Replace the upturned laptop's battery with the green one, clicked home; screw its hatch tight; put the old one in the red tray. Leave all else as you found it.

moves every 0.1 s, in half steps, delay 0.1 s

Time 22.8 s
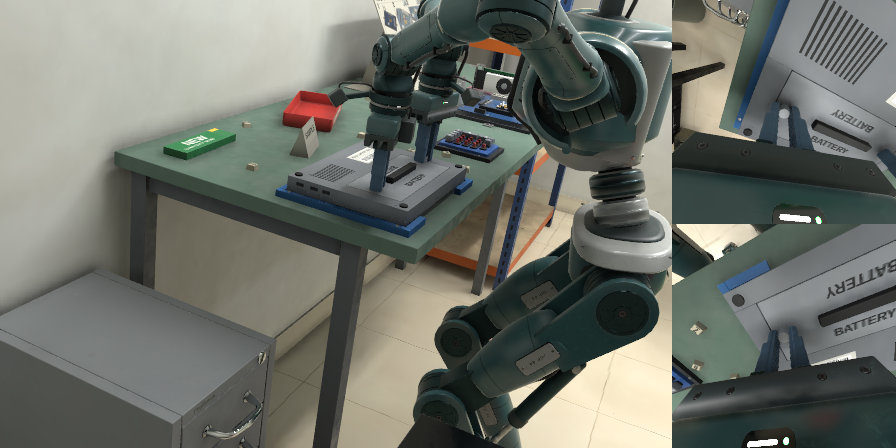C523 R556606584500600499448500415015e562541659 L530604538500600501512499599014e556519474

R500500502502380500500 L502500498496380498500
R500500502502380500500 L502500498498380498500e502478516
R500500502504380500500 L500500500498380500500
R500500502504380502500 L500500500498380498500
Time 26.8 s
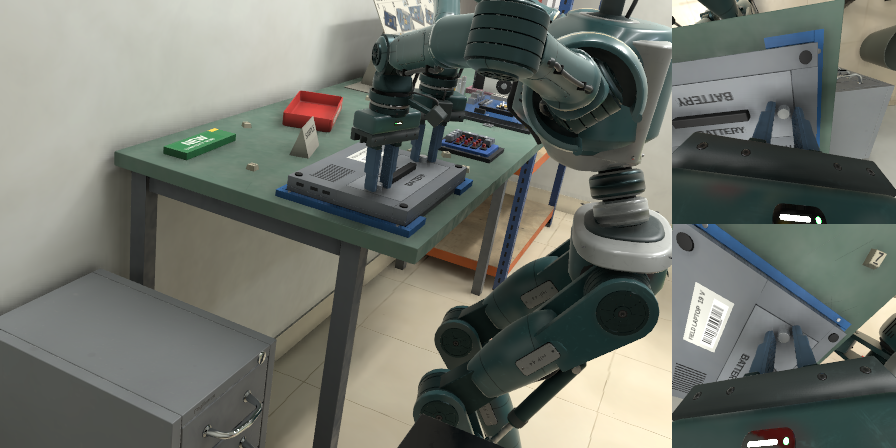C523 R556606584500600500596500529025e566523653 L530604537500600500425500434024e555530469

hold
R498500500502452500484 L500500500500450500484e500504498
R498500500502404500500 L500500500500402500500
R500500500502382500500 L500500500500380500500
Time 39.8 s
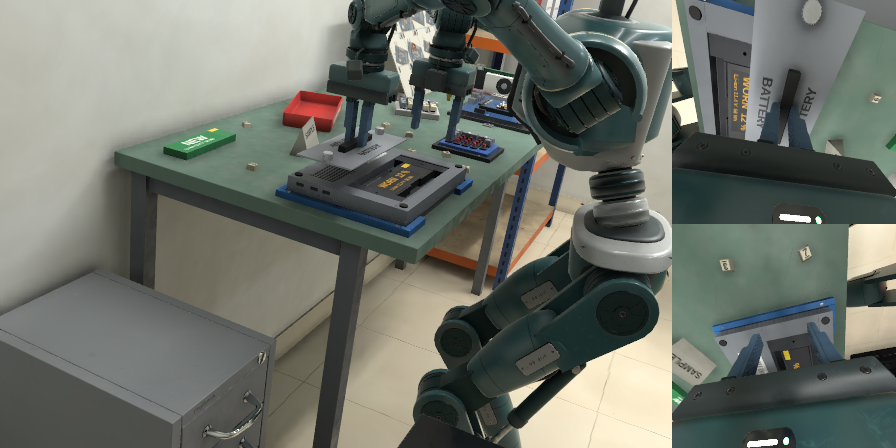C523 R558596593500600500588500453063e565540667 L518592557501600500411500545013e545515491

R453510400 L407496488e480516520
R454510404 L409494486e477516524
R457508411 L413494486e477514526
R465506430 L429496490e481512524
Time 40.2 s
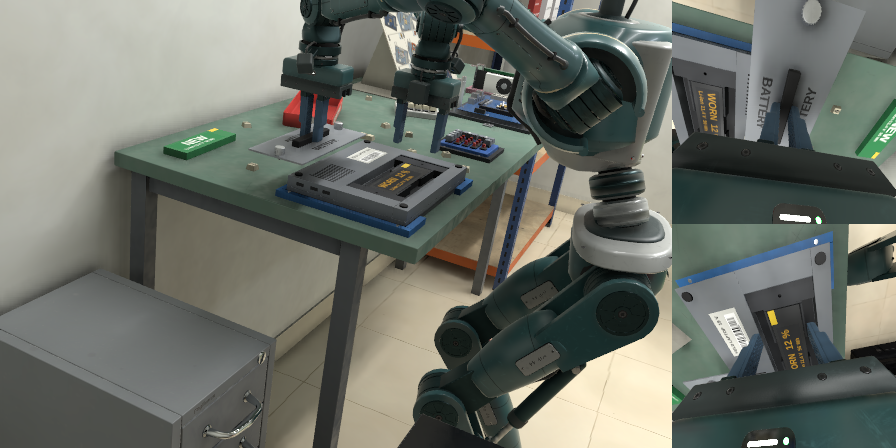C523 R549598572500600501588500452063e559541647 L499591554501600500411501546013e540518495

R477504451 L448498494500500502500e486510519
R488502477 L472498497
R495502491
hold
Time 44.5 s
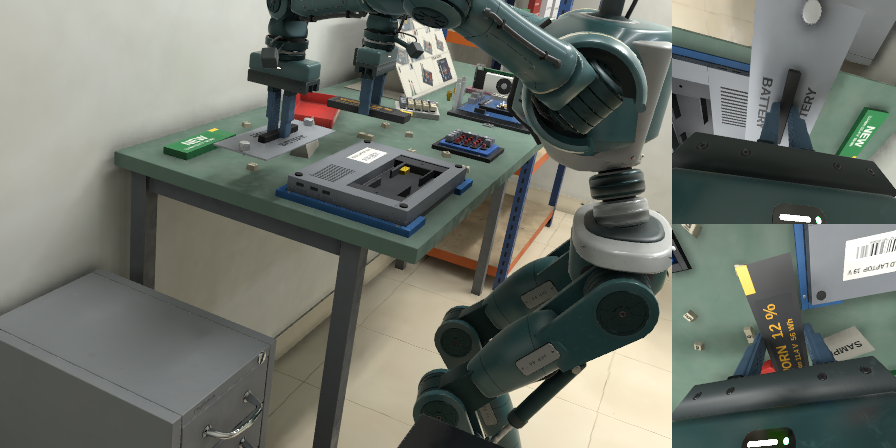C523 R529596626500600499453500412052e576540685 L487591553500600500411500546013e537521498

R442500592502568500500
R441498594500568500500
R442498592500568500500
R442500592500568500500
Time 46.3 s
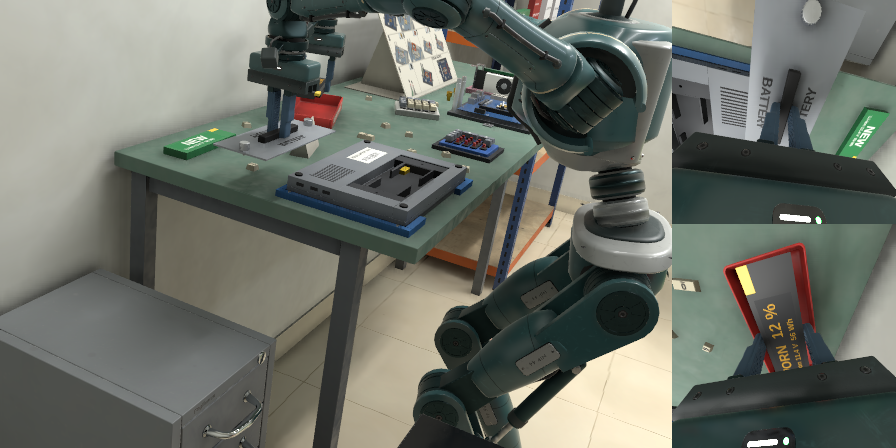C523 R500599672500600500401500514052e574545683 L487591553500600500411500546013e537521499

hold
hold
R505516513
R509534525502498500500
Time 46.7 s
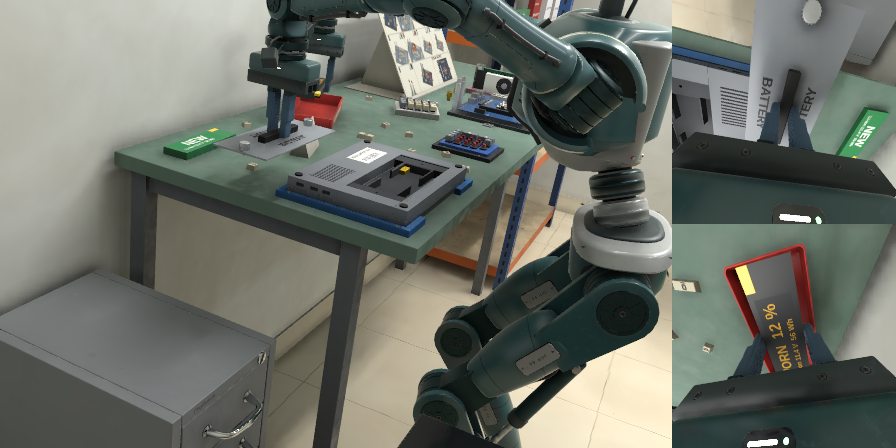C523 R500599671500600500401500514052e574545683 L487591553500600500411500546013e537521499

R509554525502496500500
R506558517e503518508
R503550508
R502532502
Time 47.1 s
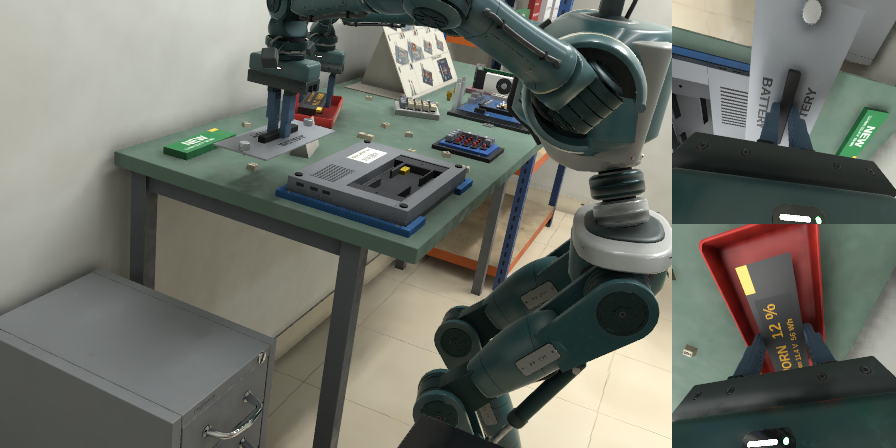C523 R501611676500600501401500512052e576549686 L487591553500600500411500546013e537521499

R500520498
R500514500
R500508500
hold
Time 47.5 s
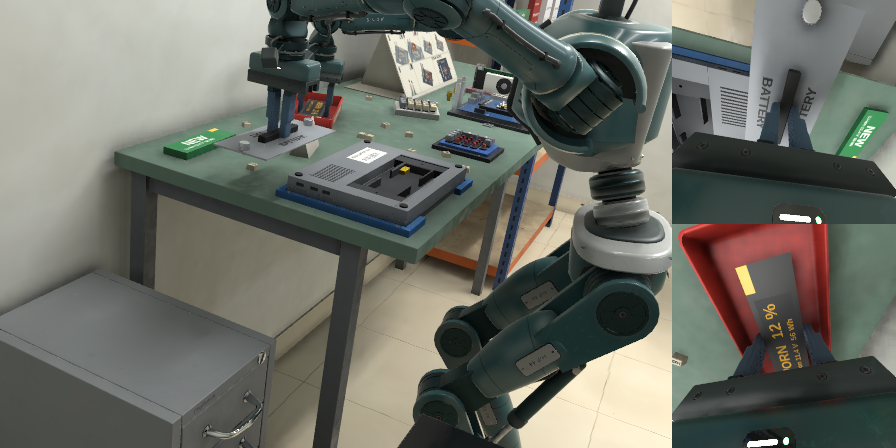C523 R501615676500600501401499512052e576551686 L487591553500600500411500546013e537521499

hold
R500502500502500500510
R500500500502500500508
hold
R500498500500500500500
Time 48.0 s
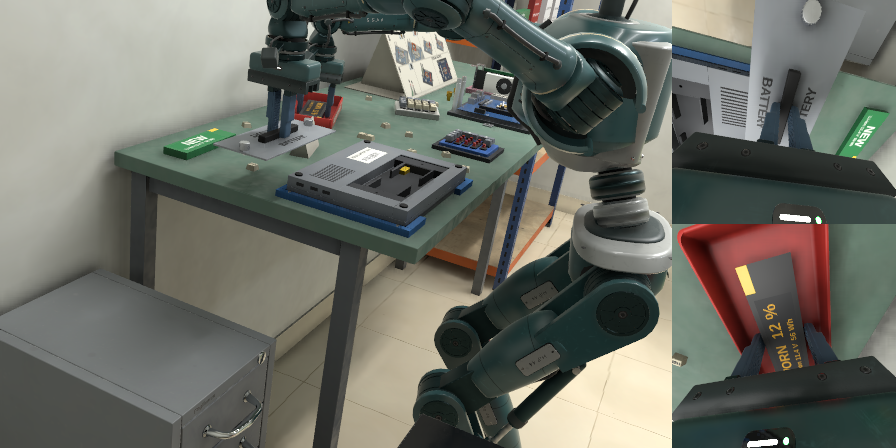C523 R501615676500600502401499512060e576551686 L487591553500600500411500546013e537521499

R500496500
R500490500
R500474500
R500454500
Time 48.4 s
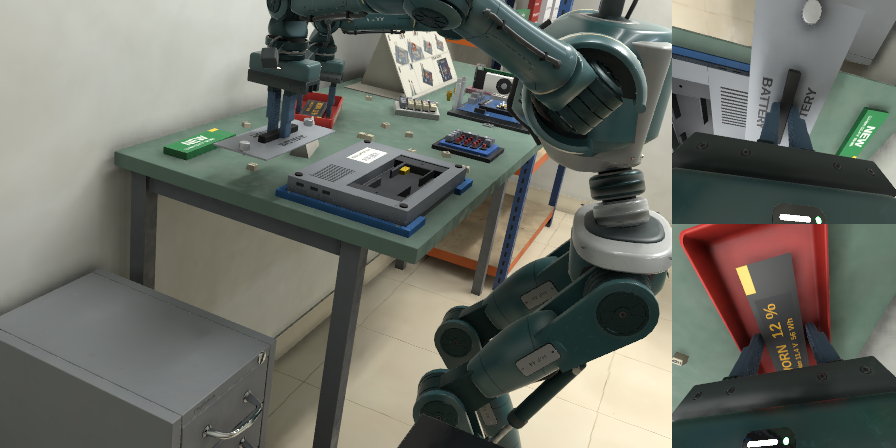C523 R501614676500600502401500512060e576550686 L487591553500600500411500546013e537521499

R502430502
R505420511500504500500
R512438541498530500500
R520472575498558500500
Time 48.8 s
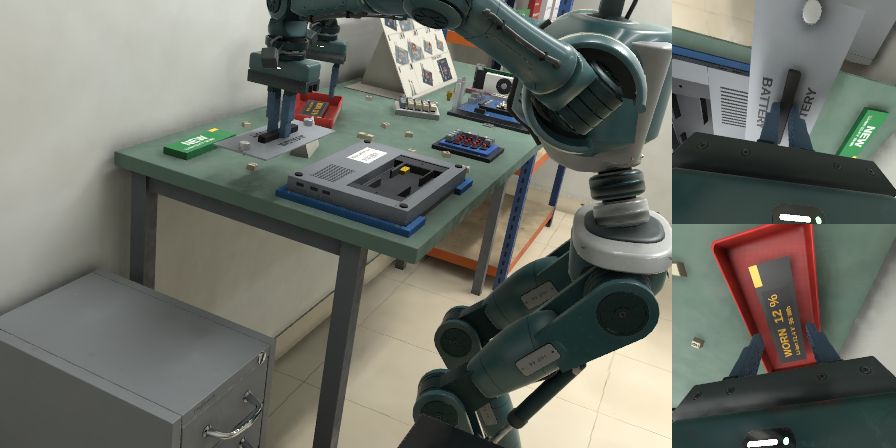C523 R502601677499600502401499513060e577545686 L487591553500600500411500546013e537521499

R526494591498572500500
R525498585498566500500
R519498566498552500500
R511500545500534500500
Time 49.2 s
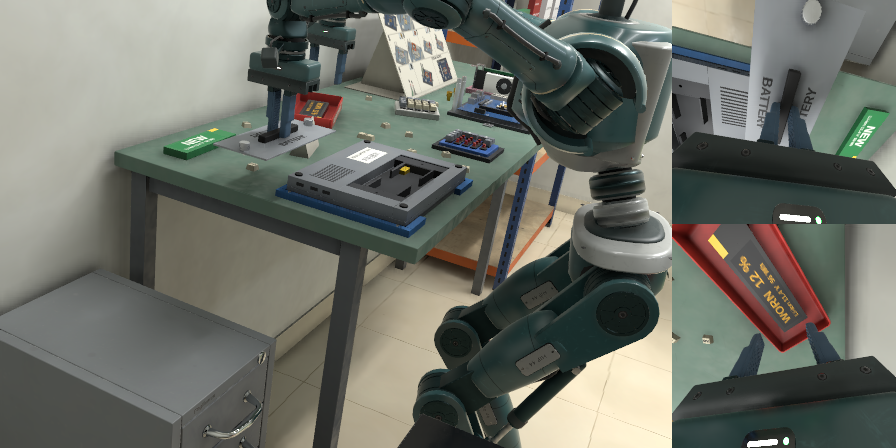C523 R506598693500600500416500555060e582544691 L487591553500600500411500546013e537521499

R506502523500518500500
hold
hold
hold
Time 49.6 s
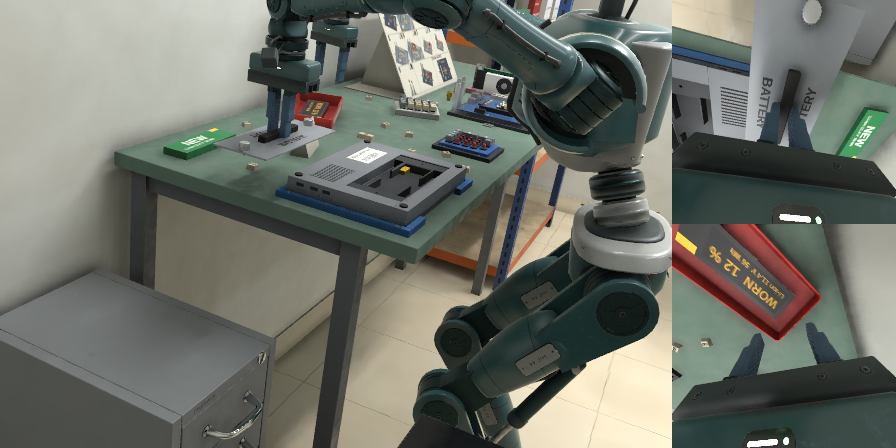C523 R508598699500600500426500568060e583544692 L487591553500600500411500546013e537521498

B500501501
B500504503
B501509506
B503514509
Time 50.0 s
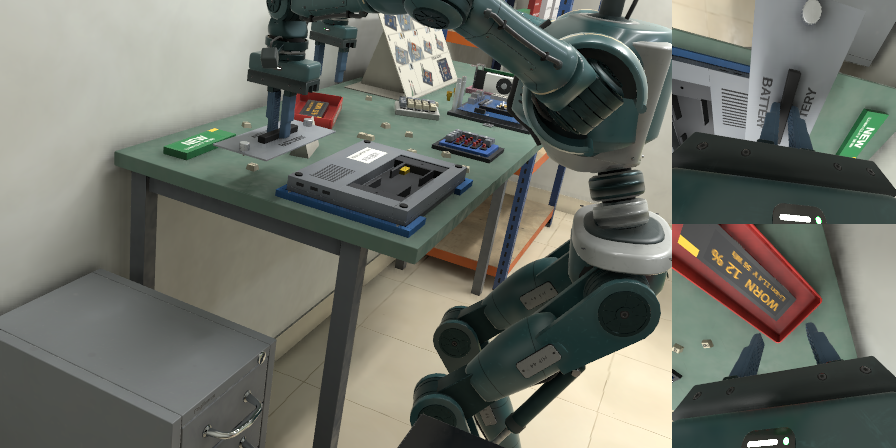C523 R507598698500600500426500567060e582544692 L487591551500600500411500545013e537521498

B504519513
B505523516
B505527518
B505530521
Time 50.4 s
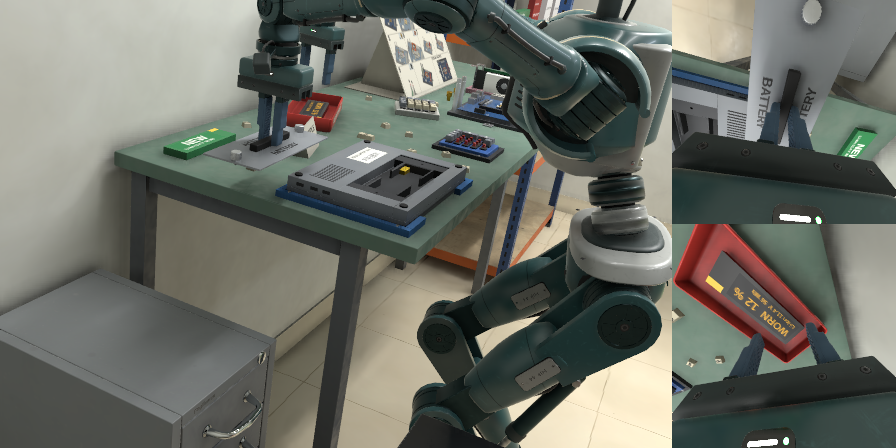C523 R498598685500600500423500564060e575544683 L484591538500600500409500542013e537521488

B506532523
B506535525
B507538526
B507539527
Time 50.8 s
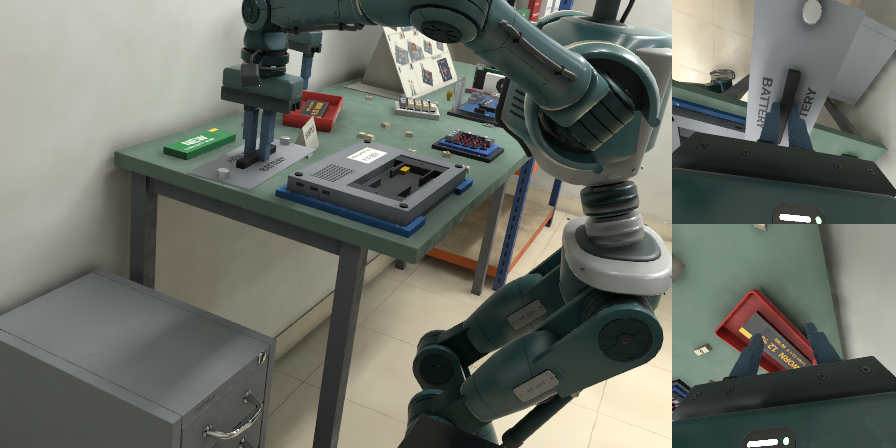C523 R485598664500600500419500559060e562544668 L481591516500600500406500535013e537521470

B507539528
B507539528
B507539527
B507538526
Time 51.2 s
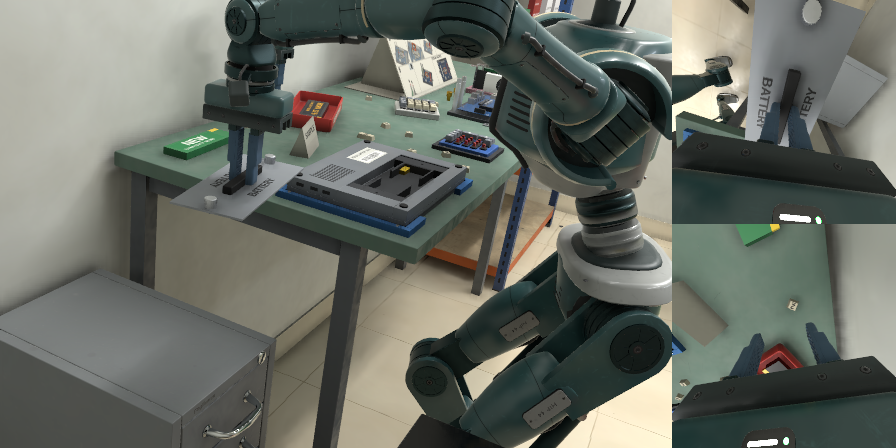C523 R471598637500600500415500552060e548544647 L479591489500600500404500528013e538521448

B506536525
B506534524
B506531521
B505528519
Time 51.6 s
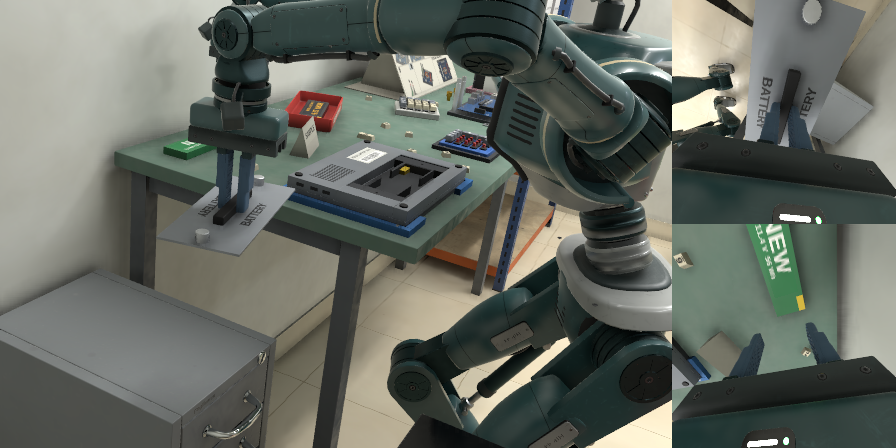C523 R461598612500600500411500546060e536544627 L479591465500600500402500521013e541521428

B504524517
B504519514
B503515511
B502510507
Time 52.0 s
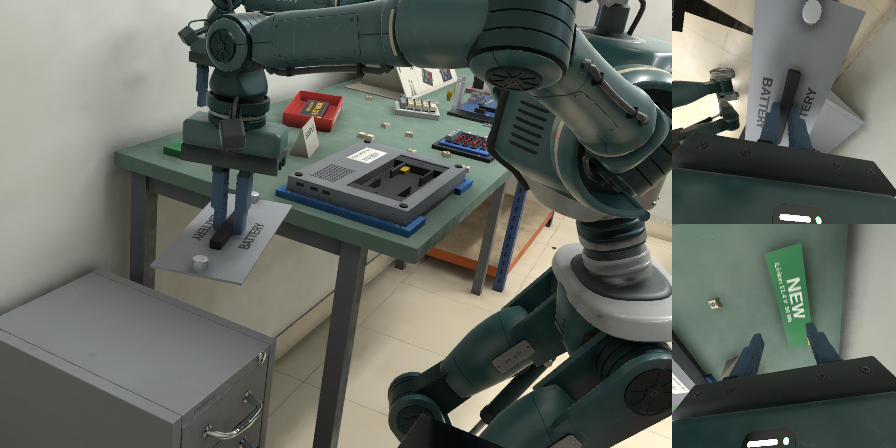C523 R455598595500600500409500542060e529544613 L480591449500600500401500516013e544521414

B501506504
hold
hold
hold
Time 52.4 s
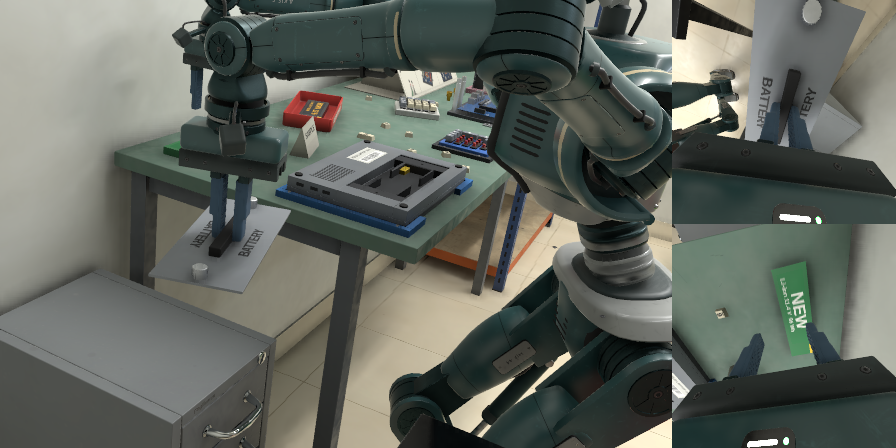C523 R454598592500600500409500541060e527544609 L481591446500600500401500515013e545521410

hold
hold
R491518507500500500514
R484536514
R480552516
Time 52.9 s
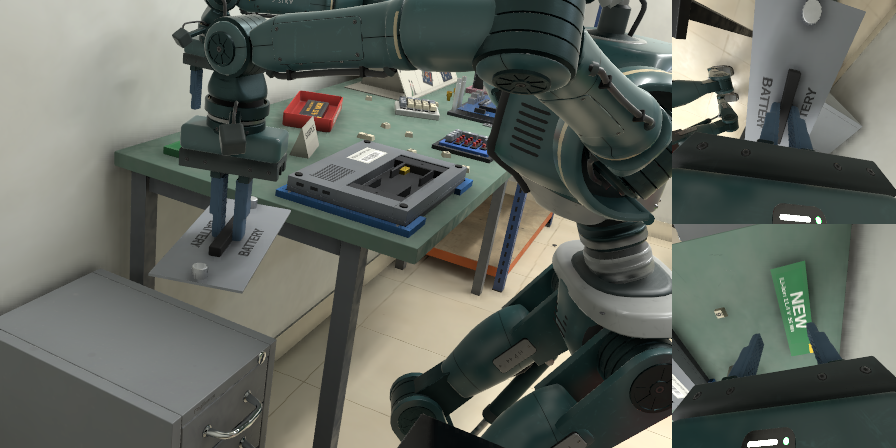C523 R453599592500600500409500541066e527545608 L481591446500600500401500515013e545521410

R480556516500502500500
R485552510
R493544505
R498538502
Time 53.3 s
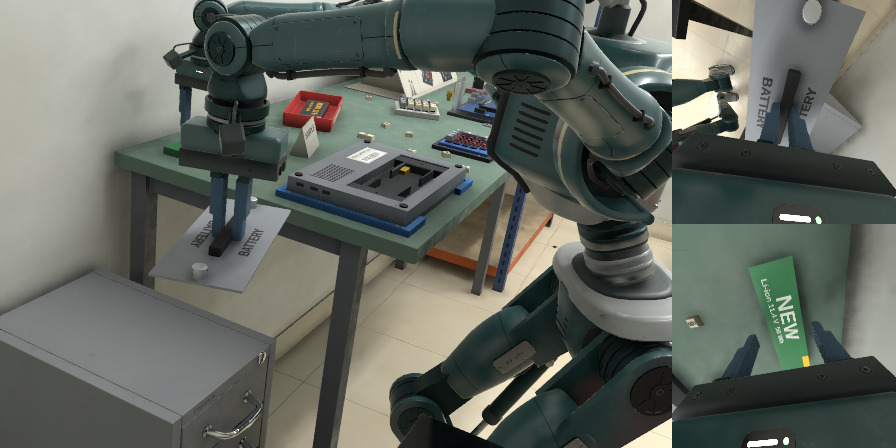C523 R449610595500600500409500542074e524551604 L481591446500600500401500515013e545521410

R500532502
R500520502
R500508500
hold
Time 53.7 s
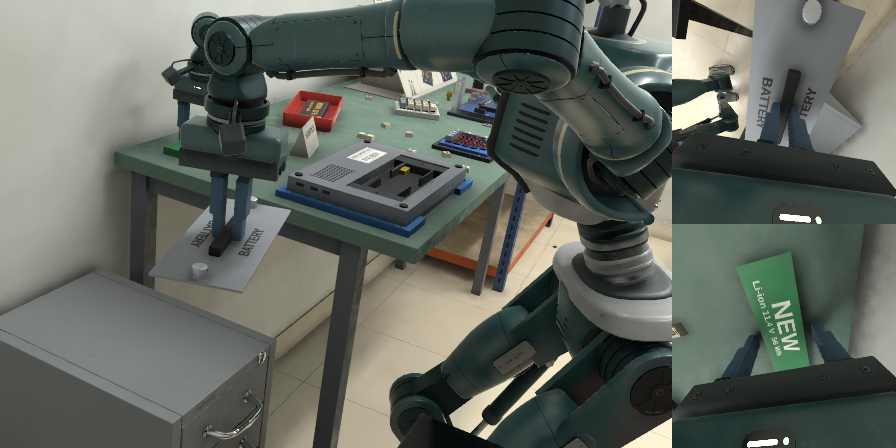C523 R449616595500600500409500542074e524554603 L481591446500600500401500515013e545521410

hold
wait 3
R498500502
hold
R500500500
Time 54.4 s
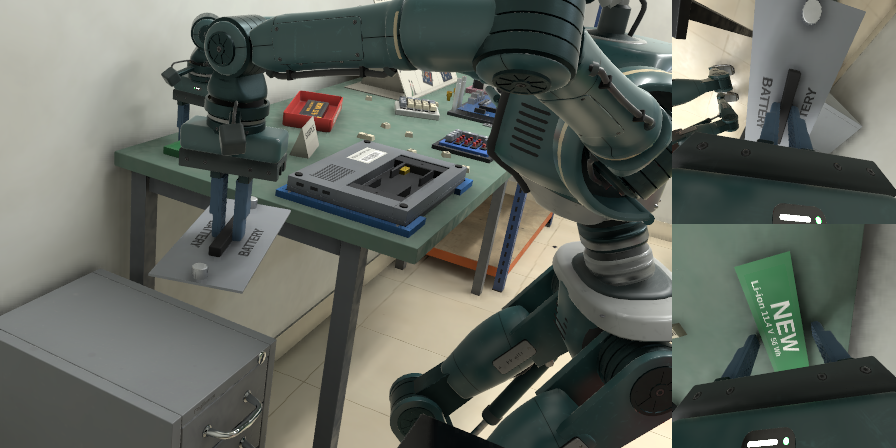C523 R449616596500600500409500542074e524554603 L481591446500600500401500515013e545521410

hold
R500500500500500500460
R500500500500500500460
R500500500500500500460
R500500500500500500460
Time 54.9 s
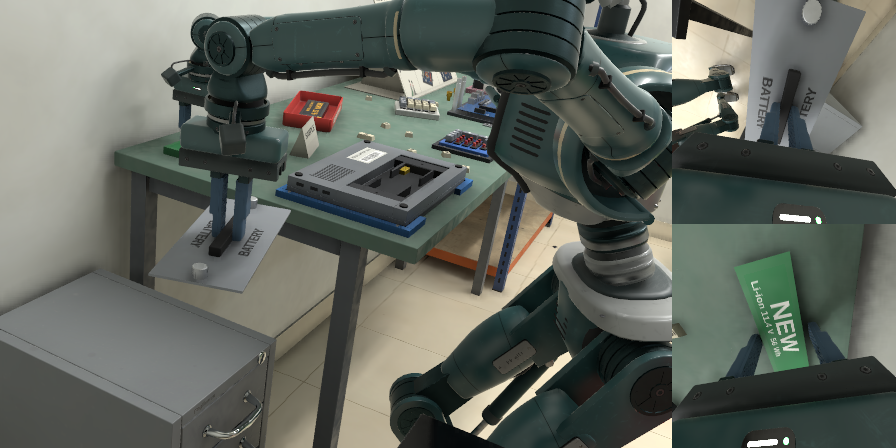C523 R449616596500600500409500542061e524554603 L481591446500600500401500515013e545521410

R500500502500500500460
R500500500500500500490
R500496500500500500490
R500480500500500500490
R502458500
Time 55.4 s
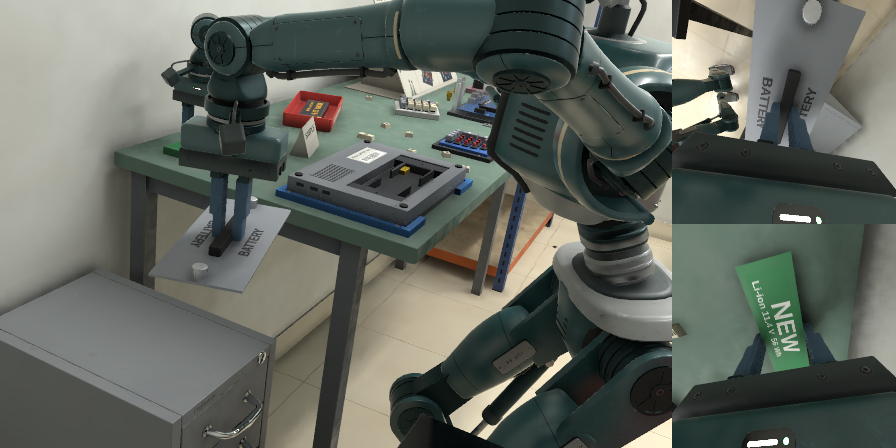C523 R449616596500600500409500541052e524554603 L481591446500600500401500515013e545521410

R506432497
R515420492
R532426481
R549446475
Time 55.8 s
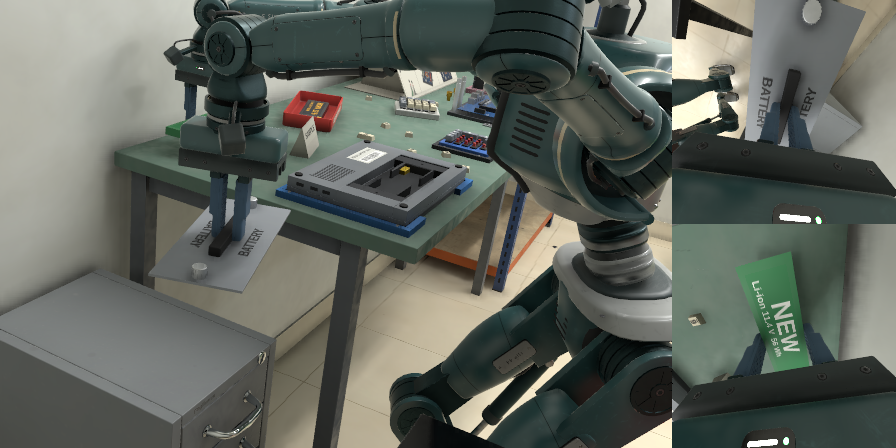C523 R450604595500600500409500542052e525548605 L480591446500600500401500515013e545521410

R549464477
R538478482
R519490488
hold
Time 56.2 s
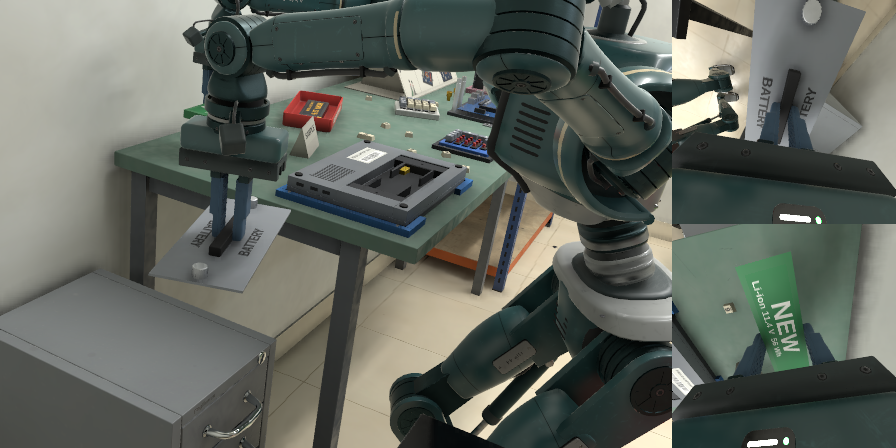C523 R459596590500600500409500542052e531543614 L481591446500600500401500515013e545521410

hold
R500498500
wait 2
B500498499
B499496497
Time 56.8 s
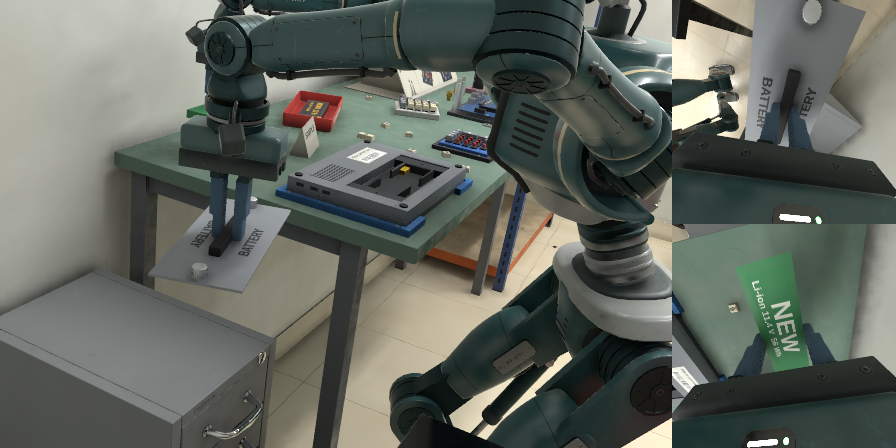C523 R460596590500600500409500542052e531543615 L481591446500600500401500515013e545521410

B499493495
B498492494
B498491494
B498491494
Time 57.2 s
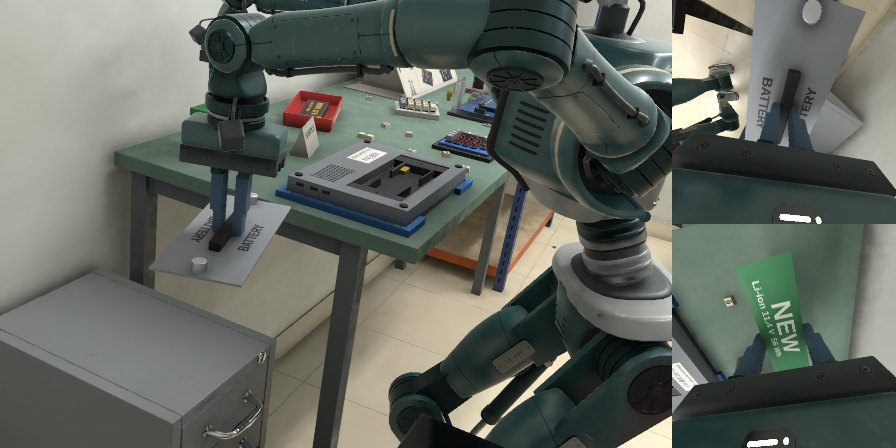C523 R461596594500600500410500543052e533543618 L480591450500600500401500516013e544521414

B498490493
B498490493
B498491493
B498492494
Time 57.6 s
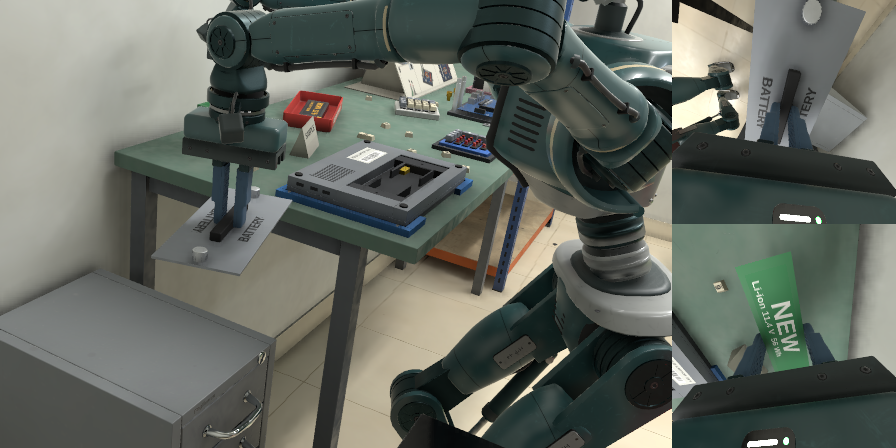C523 R464596601500600500410500544052e535543623 L480591457500600500402500518013e543521419

B499494496
B499495497
hold
hold
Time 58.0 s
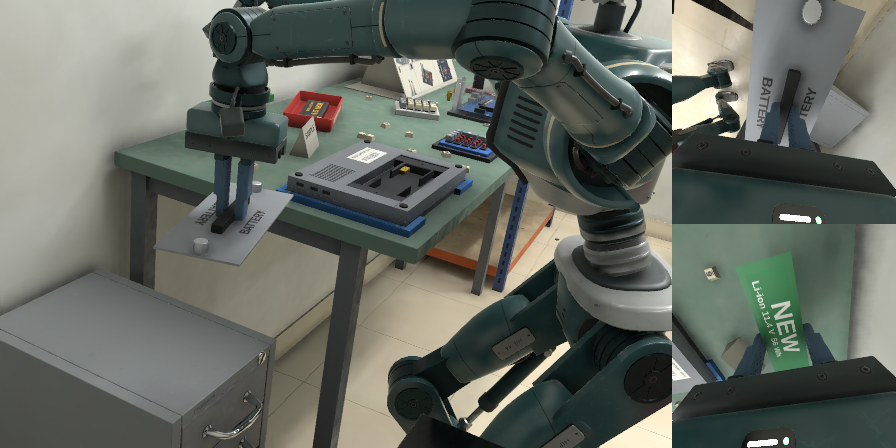C523 R465596606500600499411500546052e537543627 L479591461500600500402500520013e542521423

hold
R500498498502500500500
B500499499
B500498499
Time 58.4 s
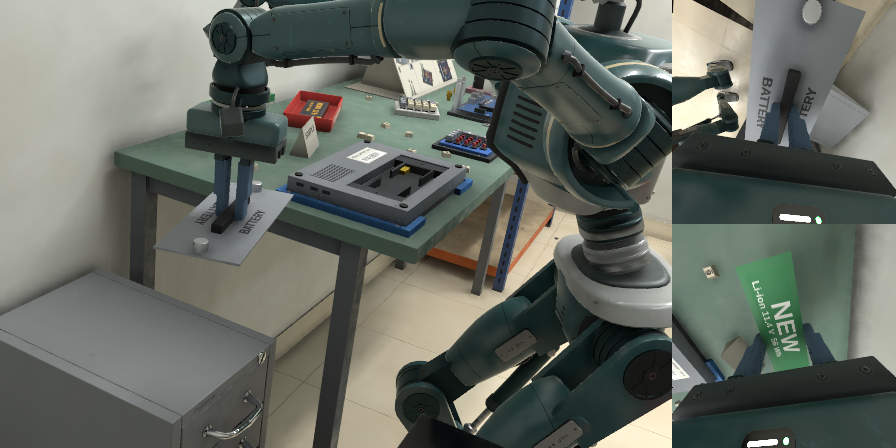C523 R465596606500600500411500546052e538543627 L479591461500600500402500520013e542521423

B500497498
hold
B499498498
B499497498
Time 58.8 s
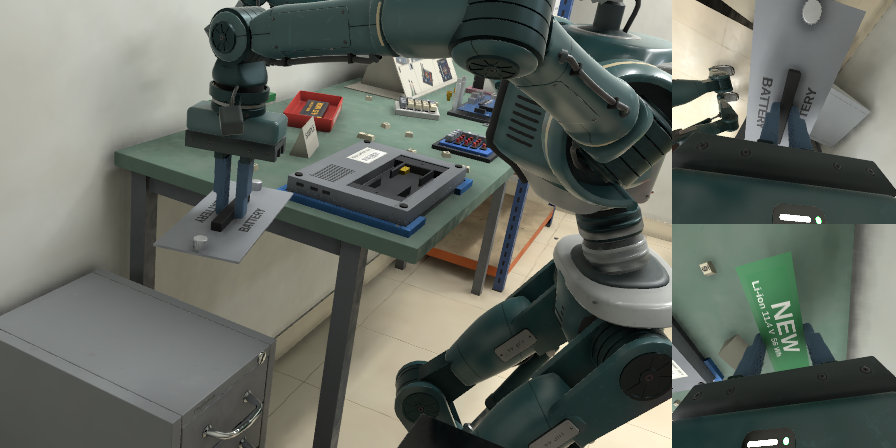C523 R466596608500600500411500546052e538543629 L479591463500600500402500520013e542521424

B499496498
B499496498
B499496497
B499496497
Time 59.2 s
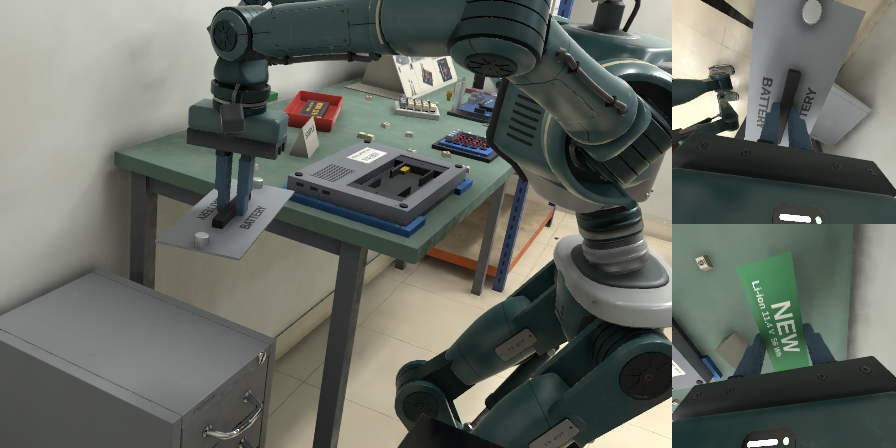C523 R467596610500600500412500547052e539543630 L479591465500600500402500521013e542521426

B500496497
B499496497
B499495496
B499495496
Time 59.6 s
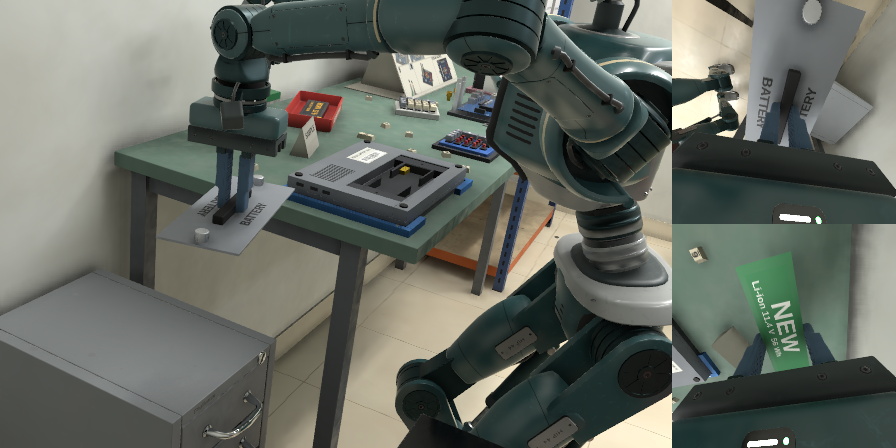C523 R468596613500600500412500547052e540543633 L479591468500600500402500522013e541521428

B499495496
B499495497
B499494497
B499494496
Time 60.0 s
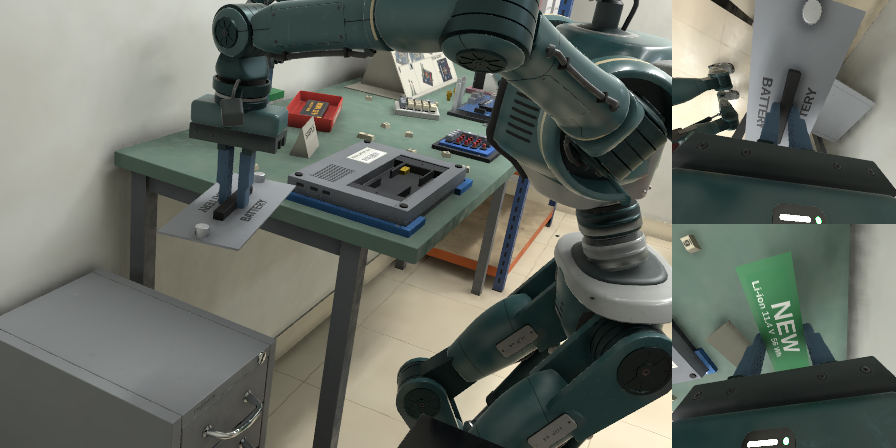C523 R469596616500600500412500548052e542543636 L479591471500600500403500523013e541521431

B499495496
B499495496
B499495496
B499494496
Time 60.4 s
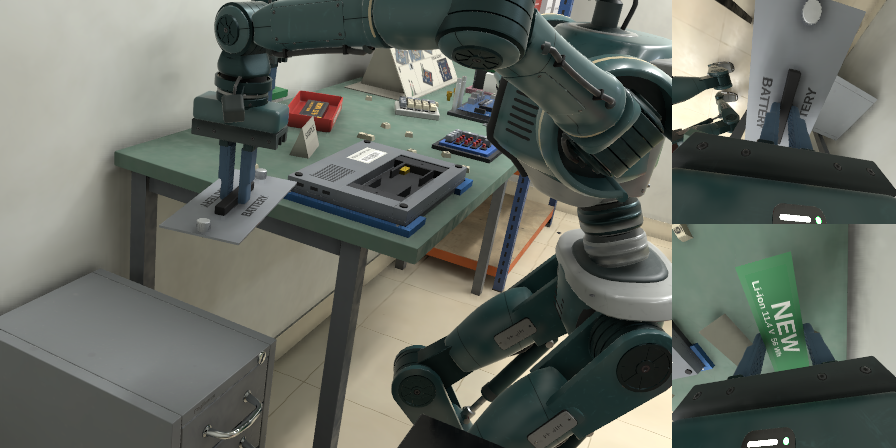C523 R471596620500600500413500549052e544543639 L479591475500600500403500524013e540521434

B499494496
B499494496
B499495496
B499495496
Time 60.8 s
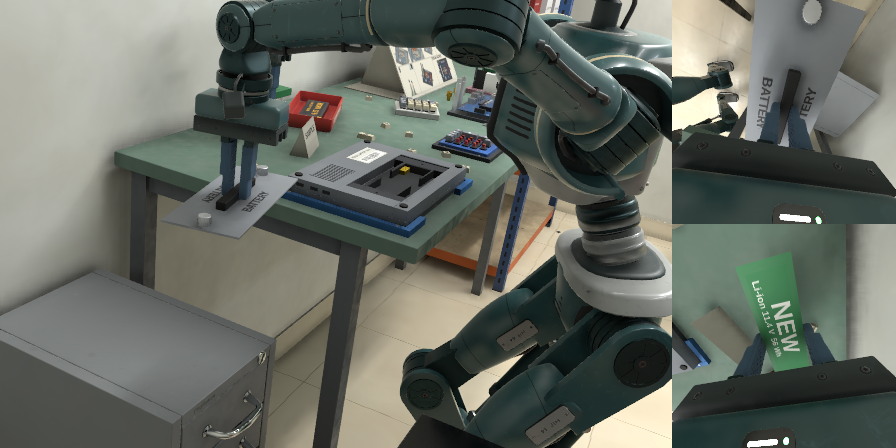C523 R473596624500600500414500550052e546543642 L479591479500600500403500525013e539521437

B499495496
B499495497
B499495497
B499495497
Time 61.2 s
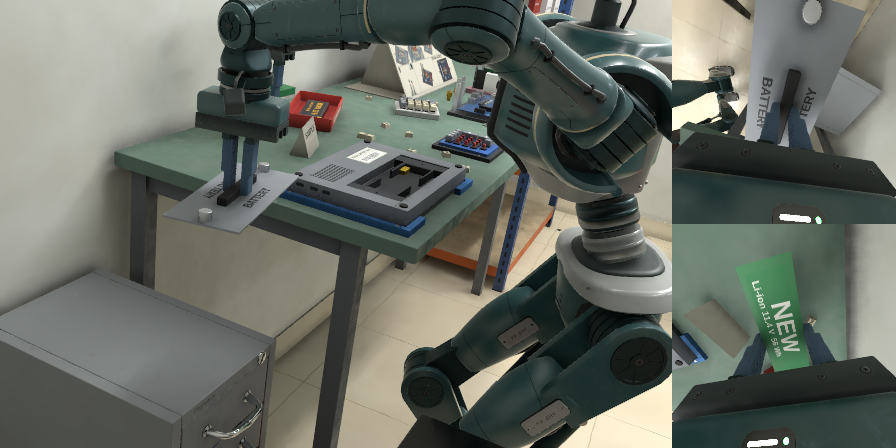C523 R474596628500600500414500551052e547543644 L479591483500600500403500526013e539521440

B499496497
B499496497
B499496497
B499496497
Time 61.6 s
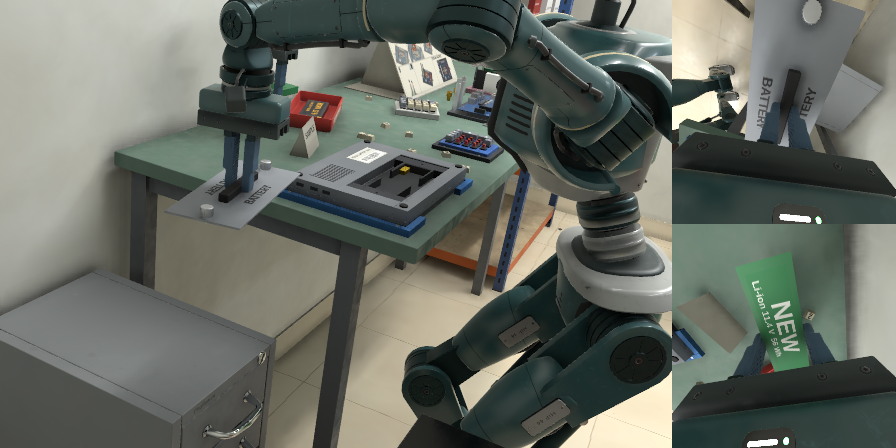C523 R475596631500600500415500552052e549543647 L479591486500600500404500527013e539521442

B499497498
B499497498
hold
B500498498
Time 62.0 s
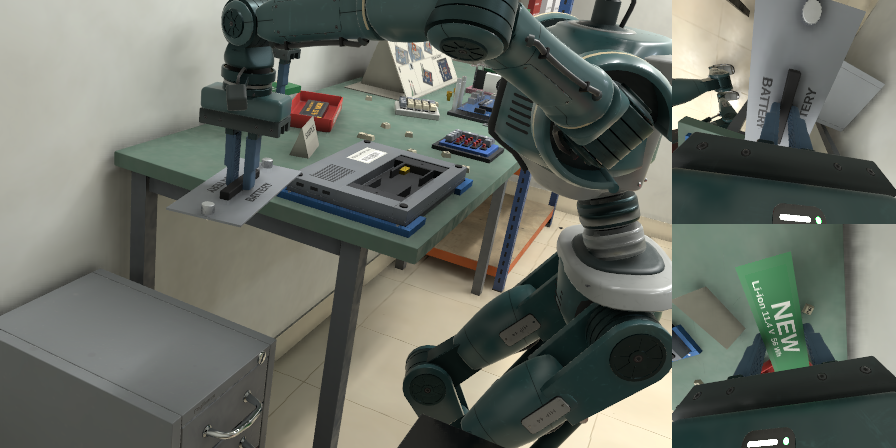C523 R477596633500600500415500553052e550543649 L479591488500600500404500527013e539521444

B500498498
hold
B500499500
B500499500
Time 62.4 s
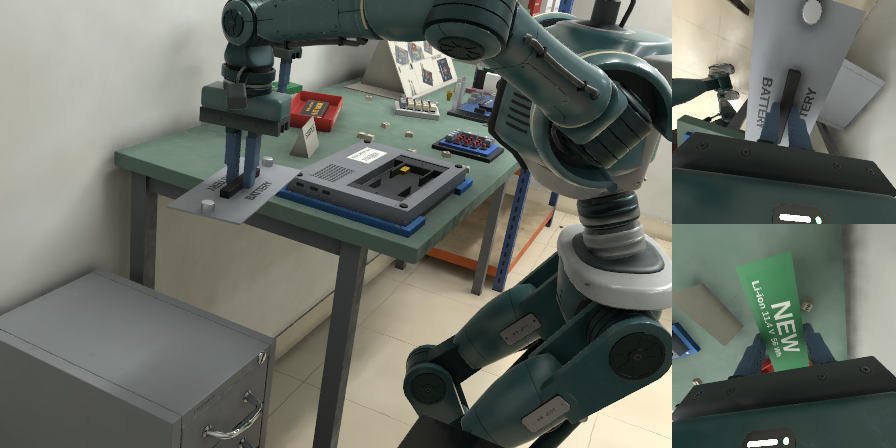C523 R477596634500600500415500553052e551543650 L479591489500600500404500528013e538521445

R500498500
B500499499
B499498498
B499496497
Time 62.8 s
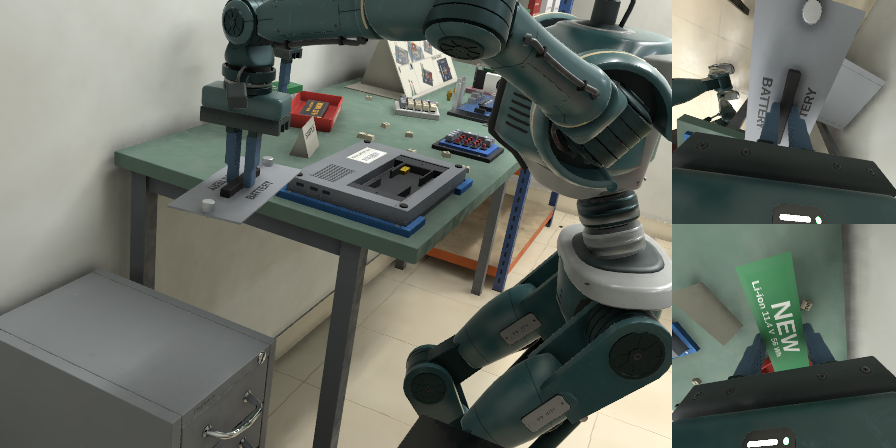C523 R477596635500600500415500553052e551543650 L479591490500600500404500528013e538521446

B499494496
B499492495
B498491494
B498490493
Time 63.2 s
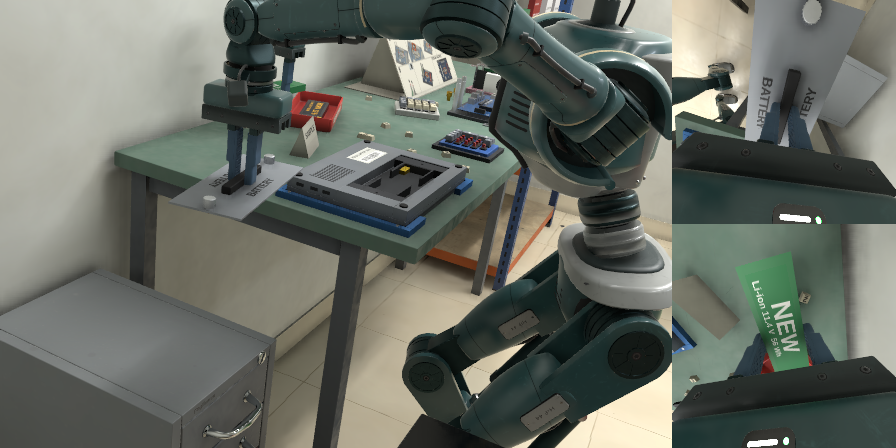C523 R479596639500600500416500554052e553543653 L479591493500600500404500529013e538521449

B498490493
B498490493
B498491493
B498492494
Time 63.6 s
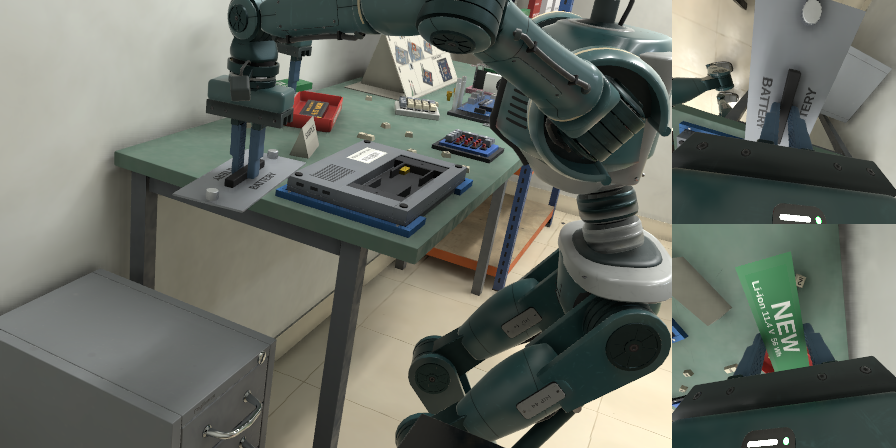C523 R482596645500600500417500556052e556543658 L479591500500600500405500531013e537521454

B498494496
B499496497
hold
B500499499
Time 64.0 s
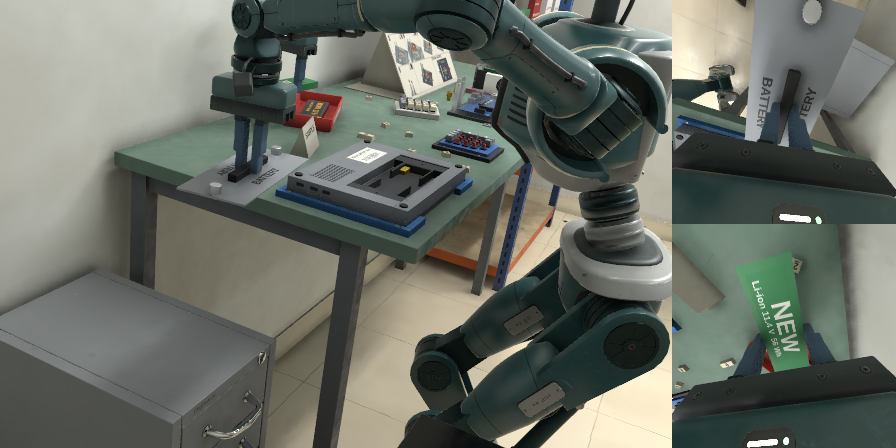C523 R485596650500600500418500557052e559543662 L480591505500600500405500532013e537521458

hold
hold
B500499499
B500498499
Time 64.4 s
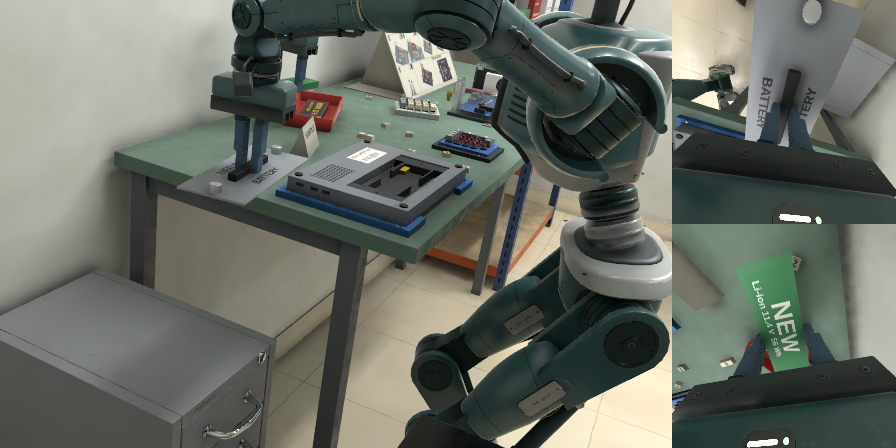C523 R485596650500600500418500557052e559543662 L480591505500600500405500532013e537521459

B500498499
B499498499
B499497498
B499497498
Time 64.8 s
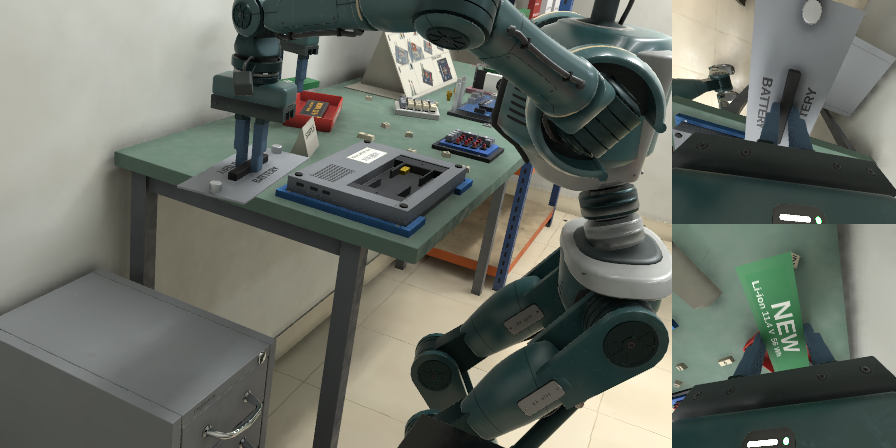C523 R486596651500600500418500557052e560543663 L480591506500600500405500533013e537521460

B500497498
B500496497
B499496497
B499496497
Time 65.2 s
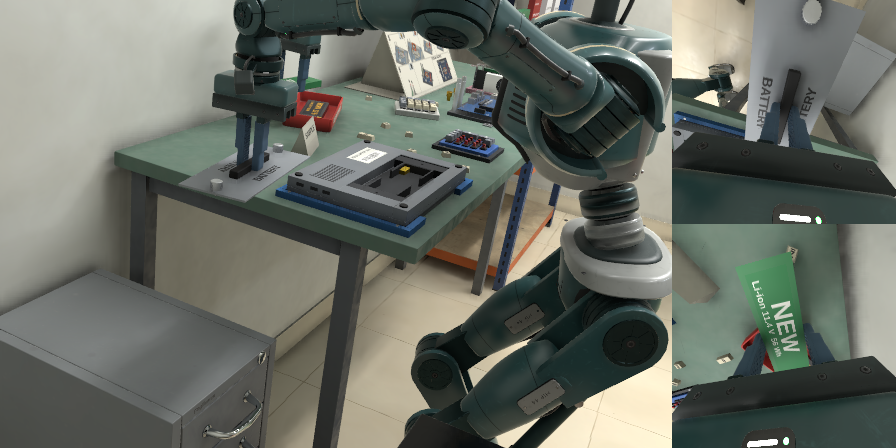C523 R487596653500600500418500558052e561543665 L480591508500600500406500533013e537521461

B499496497
B499495497
B499495497
B499495496
